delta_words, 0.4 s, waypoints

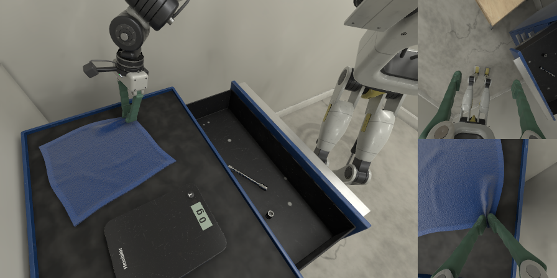R -212 490 444, -20 96 -17, -67 -1 75, 4. L 584 337 168, 2 100 8, -96 0 27, 124. Camera 668, 5 80 60, 100 -6 0

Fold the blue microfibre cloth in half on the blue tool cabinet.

R right 6 up 33 near 7 tipaway 0 close 4 L left 1
